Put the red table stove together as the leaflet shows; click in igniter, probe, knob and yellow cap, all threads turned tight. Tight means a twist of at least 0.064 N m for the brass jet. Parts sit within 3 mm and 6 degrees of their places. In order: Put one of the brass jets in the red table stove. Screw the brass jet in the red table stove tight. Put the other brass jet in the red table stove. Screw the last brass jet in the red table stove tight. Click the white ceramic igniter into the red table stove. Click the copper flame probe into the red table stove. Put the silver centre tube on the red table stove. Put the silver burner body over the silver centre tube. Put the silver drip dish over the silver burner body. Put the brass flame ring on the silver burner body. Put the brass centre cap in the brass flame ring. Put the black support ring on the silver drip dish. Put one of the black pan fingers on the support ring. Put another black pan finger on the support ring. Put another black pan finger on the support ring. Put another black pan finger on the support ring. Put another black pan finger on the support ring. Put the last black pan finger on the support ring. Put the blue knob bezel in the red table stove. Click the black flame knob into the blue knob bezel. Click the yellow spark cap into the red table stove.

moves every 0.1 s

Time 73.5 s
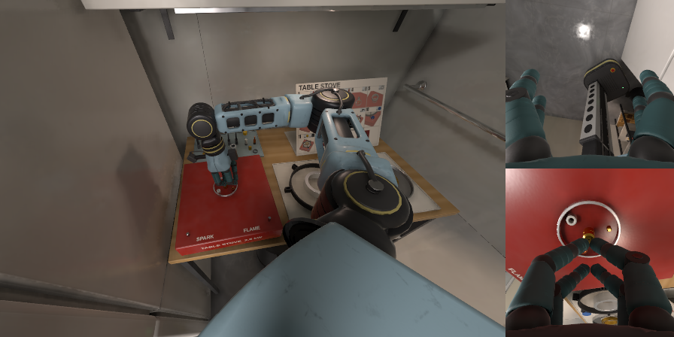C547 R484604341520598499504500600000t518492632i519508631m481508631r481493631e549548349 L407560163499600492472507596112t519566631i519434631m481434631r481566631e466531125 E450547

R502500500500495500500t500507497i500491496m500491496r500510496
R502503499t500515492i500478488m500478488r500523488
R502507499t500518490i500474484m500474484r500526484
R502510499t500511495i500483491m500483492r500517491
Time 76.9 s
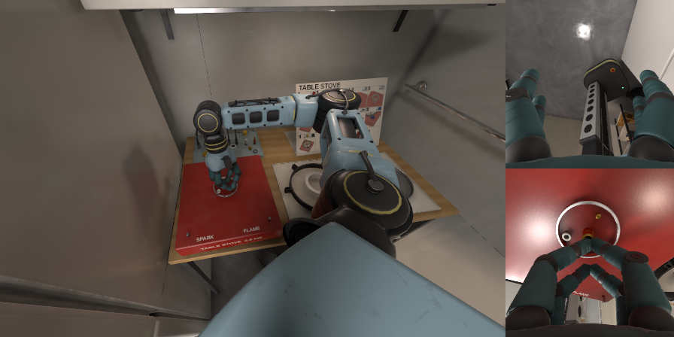C547 R482604337512598484579500561000t518496630i519507631m481506631r481495631e552548348 L407560163499600492472508596112t519566631i519434631m481434631r481566631e466531125 E450547

Rt500512494i500479489m500480489r500520489
Ri500478488m500479489r500521488
Rt500513493i500477486m500478487r500522487
Rt501514493i500476486m500477487r500523486
Rt501508496i500484492m500485492r500515492
R502500499t500501499i500494497m500496497r500504497
Rt500500499i500495498m500497498r500503498
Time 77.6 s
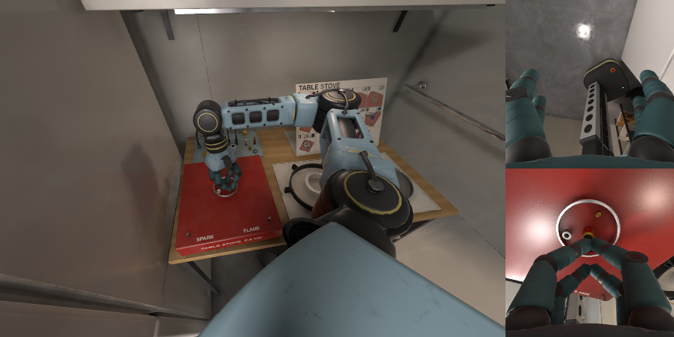C547 R482604337512598484579500561000t518495630i519507631m481506631r481494631e552548348 L407560163499600492472508596112t519566631i519434631m481434631r481566631e466531125 E450547

Ri500496498
Rt500501499
hold
Rr500504498
hold
R502493502500499500500i500496498
R503479507500497500500m500497498
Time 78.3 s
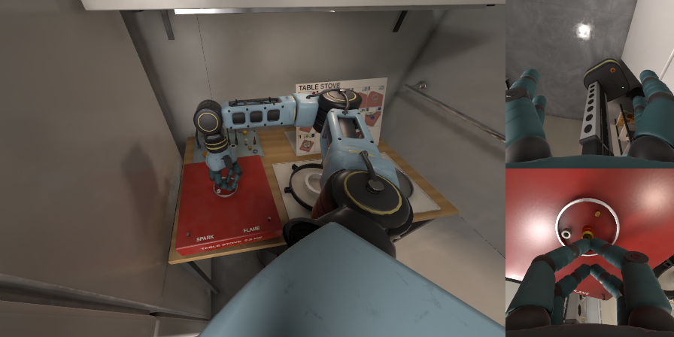C547 R483603337512598484579500562000t518494630i519507631m481507631r481494631e553548348 L407561163499600492472508596112t519566631i519434631m481434631r481566631e466531125 E450547

R507476522500493500500t501500500i500498498m500498499r500502499
R513485544500488500500t500493501i500505500m500506500r500494500
R519499563500482500500t500486501i500513500m500513500r500486500
R523511576500478500500t500485500i500515500m500515500r500484500
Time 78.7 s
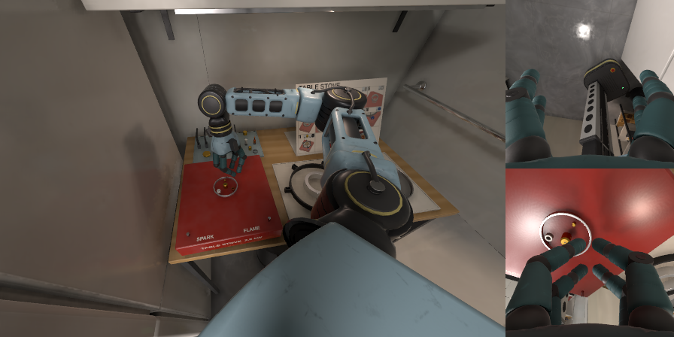C547 R486599351514598485570501571012t518485631i519513631m481514631r481487631e554547348 L407561163499600492472507596112t519566631i519434631m481434631r481566631e466531125 E450547

R525517582501474500500t500490500i500512500
R527520584501472500500m500506500r500494500
R527521585502471500500i500502500e491502503
R527522585502471499500e484501504
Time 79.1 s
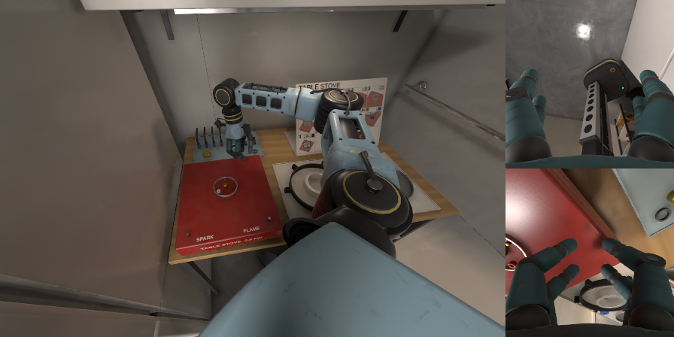C547 R494605376517598489547502588027t519478631i519522631m481522631r481478631e553549348 L407560163499600492472507596112t519566631i519434631m481434631r481566631e466531125 E450547

R526521584502472499500m500499500
R526520581502475500500t500501500
R523521571502479500500i500499500r500501500
R519523555502484500500
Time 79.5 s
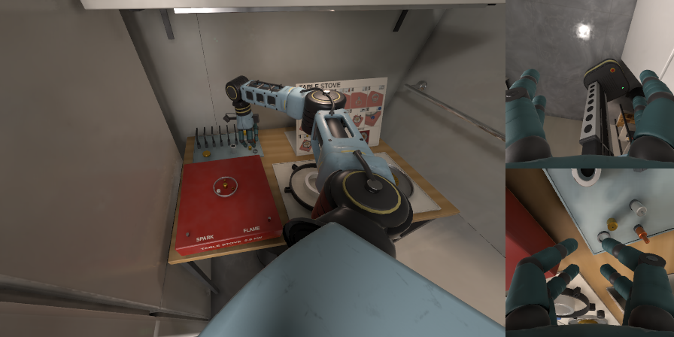C547 R501610398519598493525502597026t519479631i519522631m481521631r481478631e545550349 L407560163499600492472507596112t519566631i519434631m481434631r481566631e466531125 E450547

R513520537
R508513520502494499500
hold
hold
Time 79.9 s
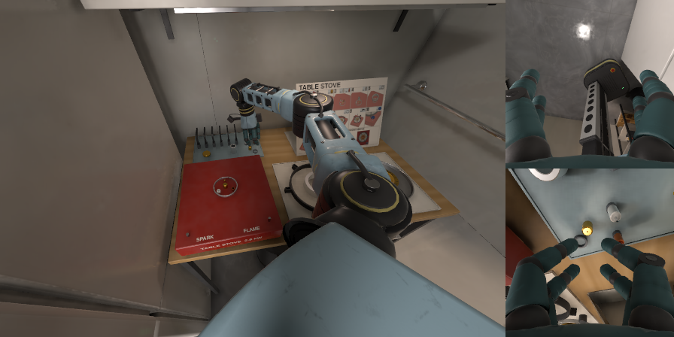C547 R504615407520598496517501599025t519479631i519521631m481521631r481479631e539552349 L407560163499600492472508596112t519566631i519434631m481434631r481566631e466531125 E450547

hold
hold
R500500500
hold
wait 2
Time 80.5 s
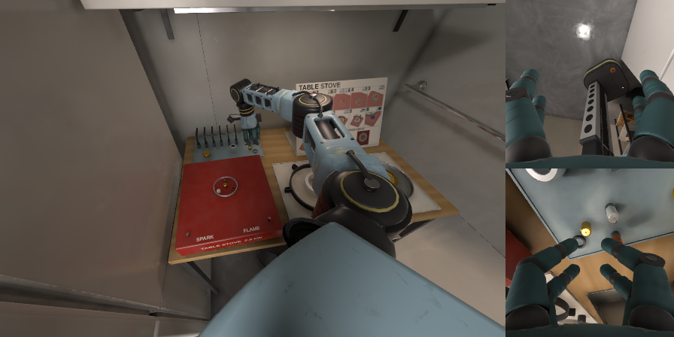C547 R504616408520598497516500599025t519479631i519521631m481521631r481479631e539552349 L407560163499600492472508596112t519566631i519434631m481434631r481566631e466531125 E450547

R501508497
R501517495
R501523495
R501523497
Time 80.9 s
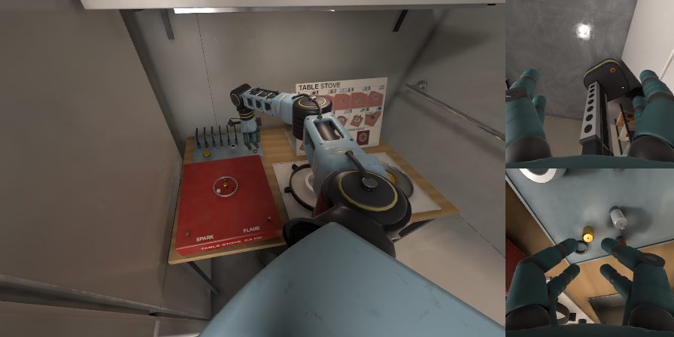C547 R504621407520598497516500599025t519479631i519521631m481521631r481479631e539553349 L407560163499600492472508596112t519566631i519434631m481434631r481566631e466531125 E450547

R500516498
hold
hold
Rt500504500i500495500m500496500r500504500
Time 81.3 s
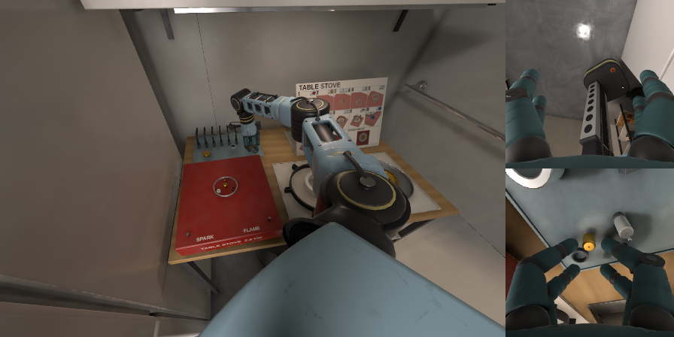C547 R504624407520598497516500599025t519479631i519521631m481521631r481479631e539555349 L407560163499600492472508596112t519566631i519434631m481434631r481566631e466531125 E450547

R501500499
Rt500504500r500504500
Rt500504500i500495500m500496500r500504500
Rt500504500i500495500m500496500r500504500
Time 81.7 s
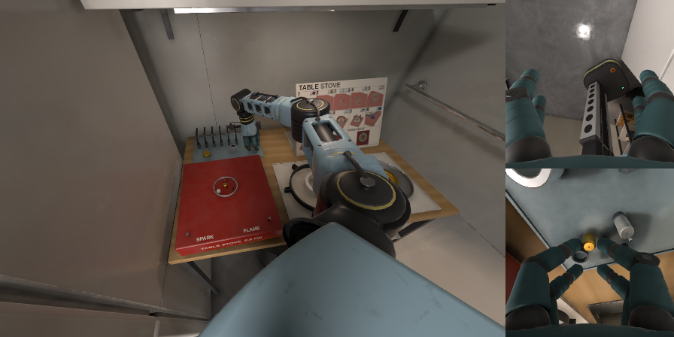C547 R504624407520598497516500599014t519484631i519515631m481517631r481484631e539555349 L407560163499600492472508596112t519566631i519434631m481434631r481566631e466531125 E450547

Rt500504500i500495500r500504500
Rt500499500i500501500m500496500r500504500
Ri500500499m500496500r500504500
Rr500504500
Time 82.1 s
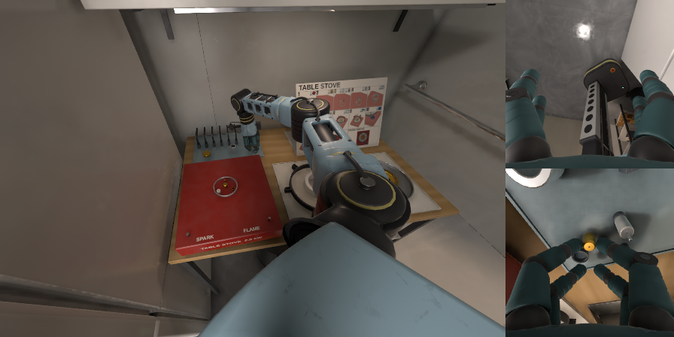C547 R504624407520598497516500599014t519484631i519515631m481512631r481488631e539555349 L407560163499600492472508596112t519566631i519434631m481434631r481566631e466531125 E450547

Rm500496500r500504500
Rm500496500r500504500
Ri500501500r500504500
Rm500496500r500499500
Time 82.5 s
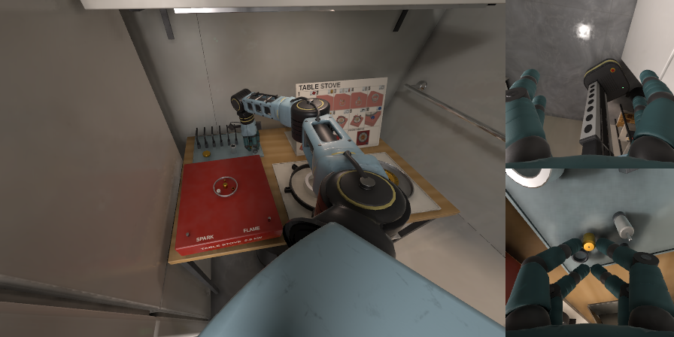C547 R504624407520598497516500599015t519484631i519515631m481508631r481493631e539555349 L407560163499600492472508596112t519566631i519434631m481434631r481566631e466531125 E450547

Rm500496500
Rm500498500r500500501
Rt500505499i500493498m500495497r500508497
Rt500504500i500496500m500498500r500504500
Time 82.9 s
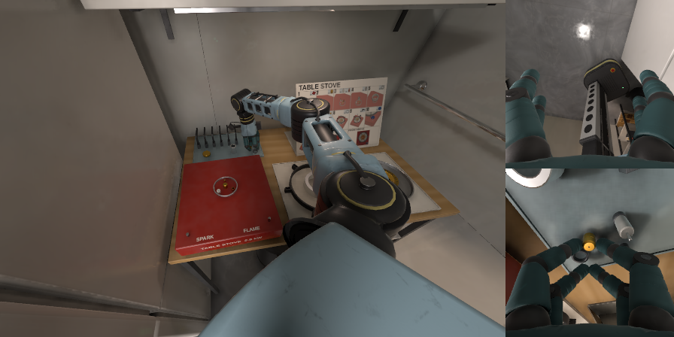C547 R504624407520598497516500599012t519485631i519514630m481506630r481493631e539555349 L407560163499600492472508596112t519566631i519434631m481434631r481566631e466531125 E450547

Rt500504501r500504500
Rt500503499i500495498m500495498r500506497
Rt500507496i500487494m500487493r500513493
Rt500511494i500481491m500481489r500519489
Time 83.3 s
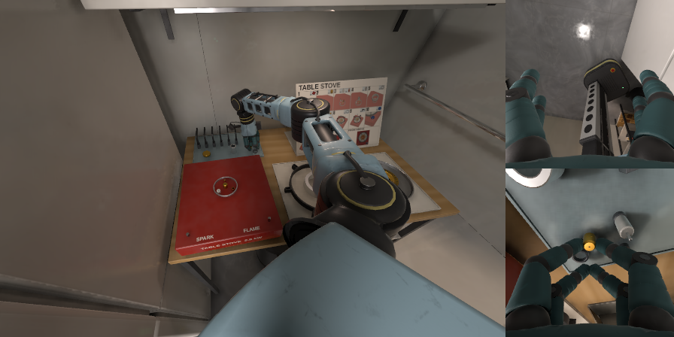C547 R504624407520598497516500599010t519486630i519513630m481505630r481494631e539555349 L407560163499600492472508596112t519566631i519434631m481434631r481566631e466531125 E450547

Rm500482490
Rt500511495m500482490r500519490
Rt500511496i500482492
hold
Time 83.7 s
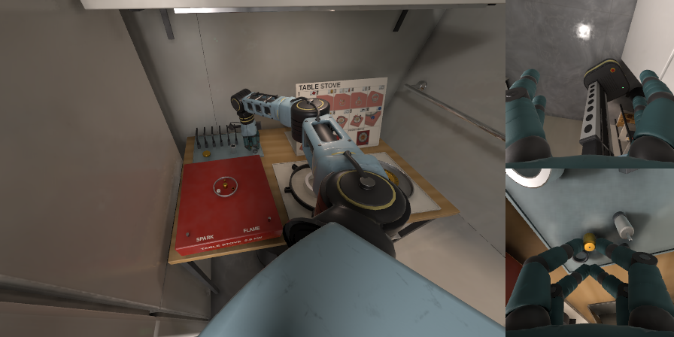C547 R504624407520598497516500599010t519487630i519513630m481505630r481494631e539555349 L407560163499600492472508596112t519566631i519434631m481434631r481566631e466531125 E450547

hold
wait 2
R500498499
hold
hold
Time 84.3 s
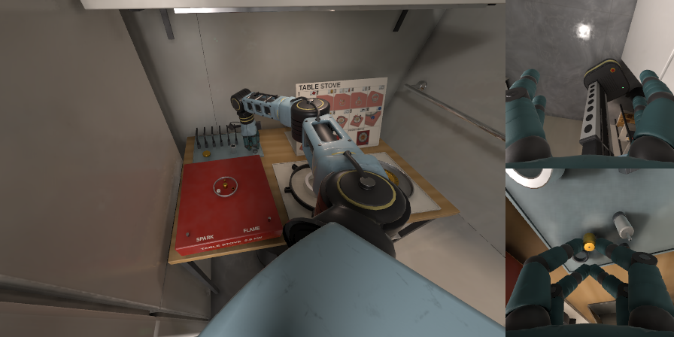C547 R504624407520598497516500599010t519487630i519513630m481505630r481494631e539555349 L407560163499600492472508596112t519566631i519434631m481434631r481566631e466531125 E450547

hold
hold
R501483498500497501500
R499467495500493501500
R494455483500479500500e526480498
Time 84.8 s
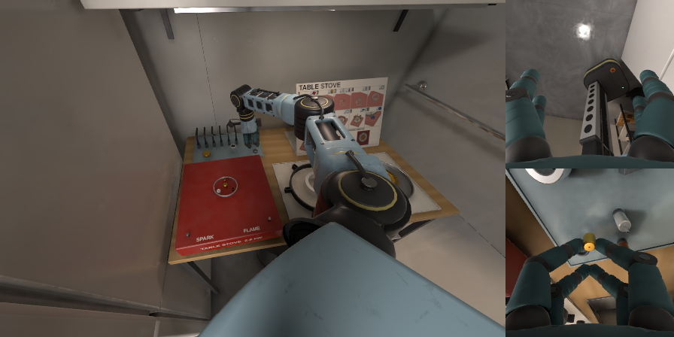C547 R504620406520598497514500599010t519487630i519513630m481505630r481494631e541553349 L407560163499600492472508596112t519566631i519434631m481434631r481566631e466531125 E450547

R488454468500465500500e532480497
R482462455500453500500e535484496
R479472447500447500500e532490494
R477480445500444499500e526494494
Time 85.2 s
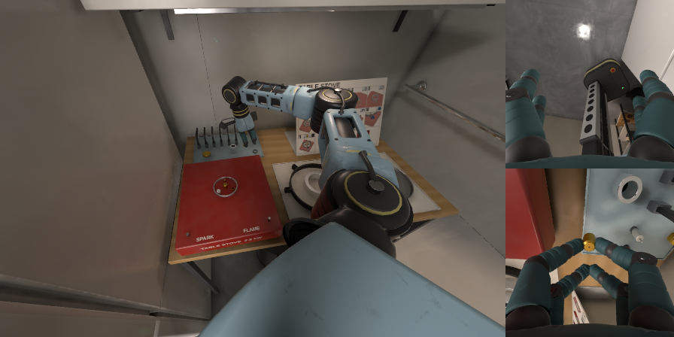C547 R498607394518598508465499594010t519487630i519513630m481505630r481494631e551548348 L407560163499600492472508596112t519566631i519434631m481434631r481566631e466531125 E450547

R477484445500443499500e520496495
R476486446499443499500e516496495
R475486445499443499500
R474486443499443500500
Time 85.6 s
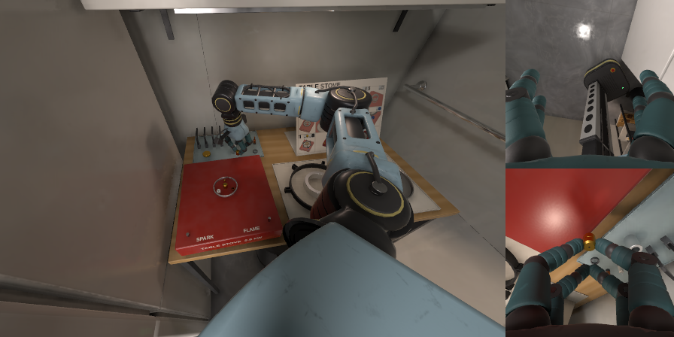C547 R490603378512598518418499557010t519487630i519513630m481505630r481494631e557547347 L407560163499600492472508596112t519566631i519434631m481434631r481566631e466531125 E450547

R472486440499443500500
R471486436499444500500
R471488435499447499500
R476500445499458499500
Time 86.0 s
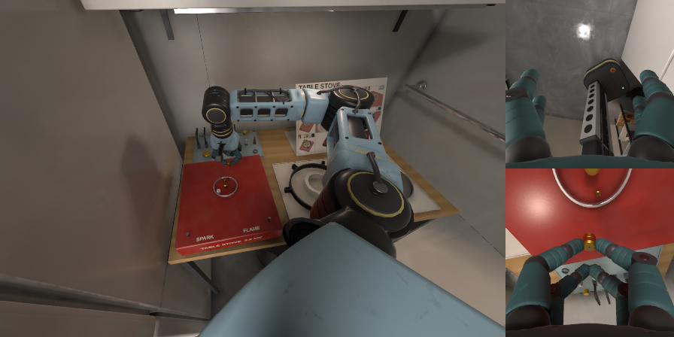C547 R481599359501598521400500502010t519487630i519513630m481505630r481494631e557546347 L407560163499600492472508596112t519566631i519434631m481434631r481566631e466531125 E450547

R483512460499470500500
R490515476499483500500
R496511488
hold
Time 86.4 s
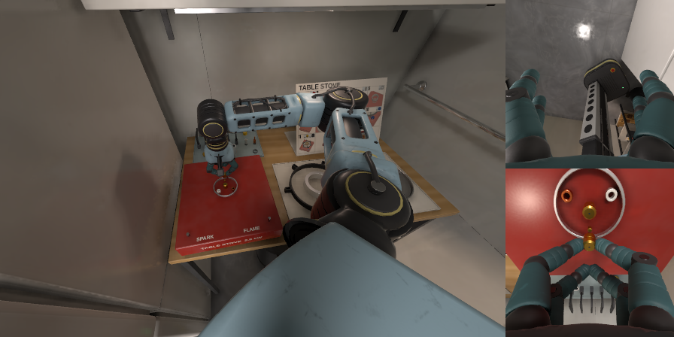C547 R477602352497598521402500483010t519487630i519513630m481505630r481494631e555547347 L407560163499600492472508596112t519566631i519434631m481434631r481566631e466531125 E450547

R500502498
hold
hold
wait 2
R501503500499500500500
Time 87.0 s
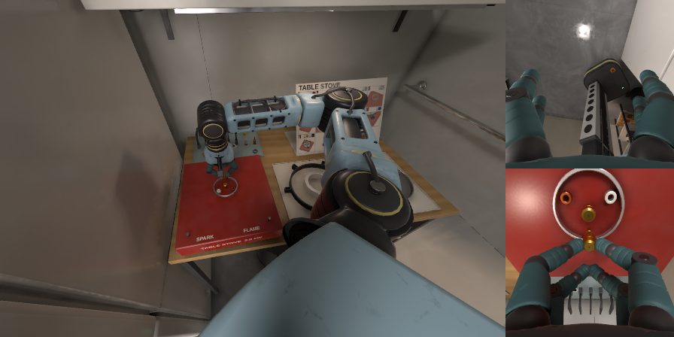C547 R477603351497598520402500482010t519487630i519513630m481505630r481494631e555547347 L407560163499600492472508596112t519566631i519434631m481434631r481566631e466531125 E450547

R501507500498500500500
R501509500
R501509500
R501507500
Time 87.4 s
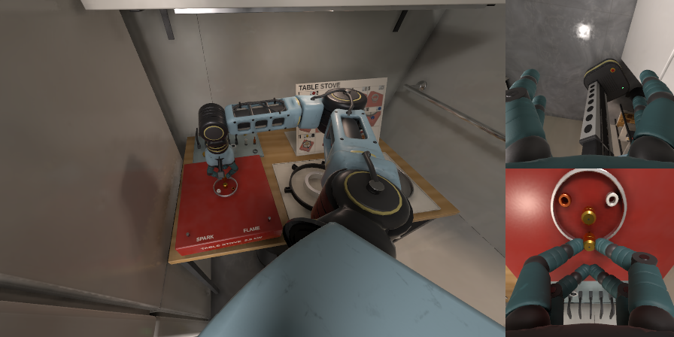C547 R477605351497598519402500482010t519487630i519513630m481505630r481494631e555548347 L407560163499600492472508596112t519566631i519434631m481434631r481566631e466531125 E450547

R501507500
R501506500
R501506500500502501500
R503504500500515501500e498498501
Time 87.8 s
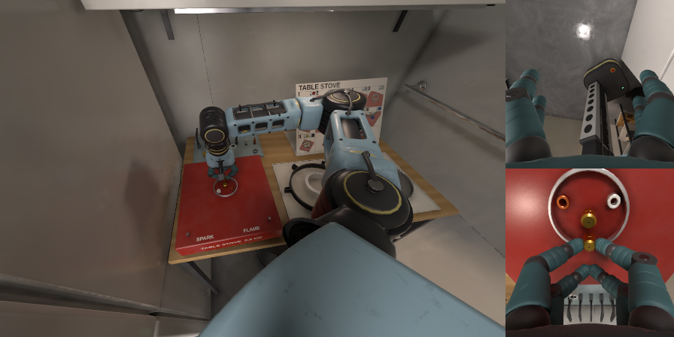C547 R477608352497598518401500483010t519487630i519513630m481505630r481494631e555549347 L407560163499600492472508596112t519566631i519434631m481434631r481566631e466531125 E450547

R505502499500529500500e494497502
R506501499500541500500e491497503
R507501498500546500500
R507501498500549500500
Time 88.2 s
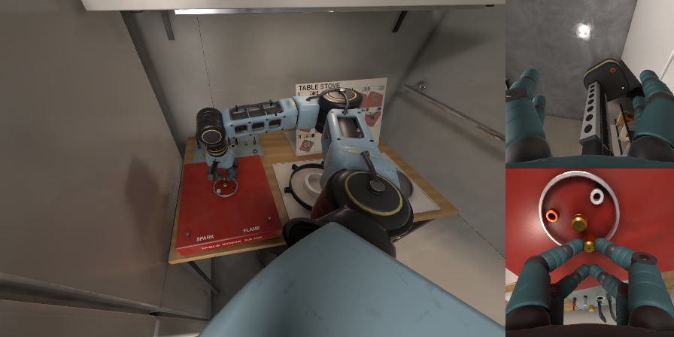C547 R479608352504598518403499524009t518487630i519512630m481505630r481494631e553548348 L407561163499600492472507596112t519566631i519434631m481434631r481566631e466531125 E450547

R507501498500547500500
R505501498500535500500
R504501498500521500500
hold
